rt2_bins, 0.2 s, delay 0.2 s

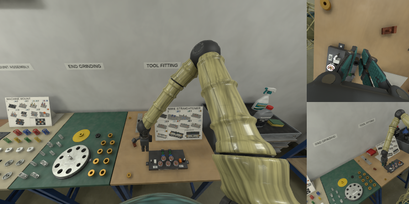R 551 -92 981, 1 1 -100, 97 -26 0, 16. Base. Head -17 36. Camera 134 -26 1697, 78 -24 -58, -29 -96 0

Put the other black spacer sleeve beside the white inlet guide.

0 112 126 128 128 128 128 235 128 128 128 128 128
